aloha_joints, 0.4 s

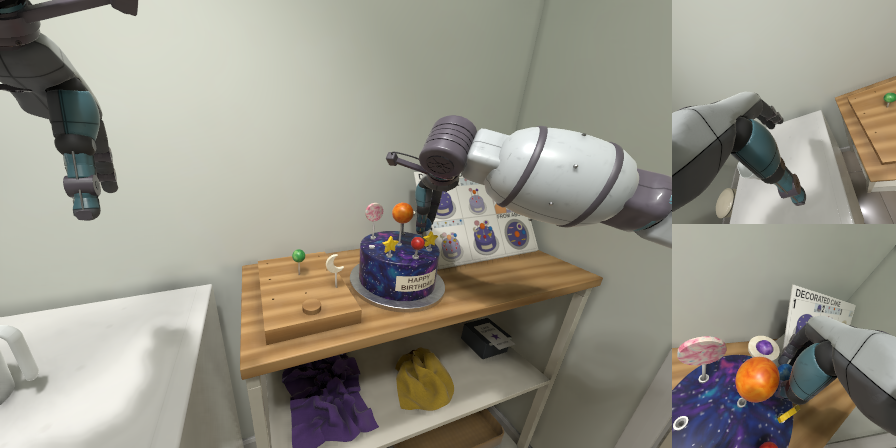R joints -20 94 73 115 54 -96 85, 655 -607 165, 16 -7 -98, 48 -87 14, 30, tips 21 31 153, 30 82 154, 6 83 154. L joints 149 33 -77 107 81 -98 72, 694 14 323, 0 0 -100, -100 0 0, 119, tips 21 14 152, 30 -130 154, 6 -130 154. Torso joints 292. Camera 251 -53 402, 77 -53 -35, -57 -82 0
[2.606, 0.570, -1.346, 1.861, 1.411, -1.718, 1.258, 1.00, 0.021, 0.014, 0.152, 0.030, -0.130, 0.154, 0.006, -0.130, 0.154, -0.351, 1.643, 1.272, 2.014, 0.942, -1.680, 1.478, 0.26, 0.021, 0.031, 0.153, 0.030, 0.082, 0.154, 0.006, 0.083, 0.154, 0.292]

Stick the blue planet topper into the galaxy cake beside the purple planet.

[2.606, 0.570, -1.346, 1.861, 1.411, -1.718, 1.258, 1.00, 0.021, 0.014, 0.152, 0.030, -0.130, 0.154, 0.006, -0.130, 0.154, -0.353, 1.642, 1.269, 2.016, 0.940, -1.677, 1.481, 0.27, 0.022, 0.031, 0.153, 0.030, 0.083, 0.154, 0.006, 0.084, 0.154, 0.292]
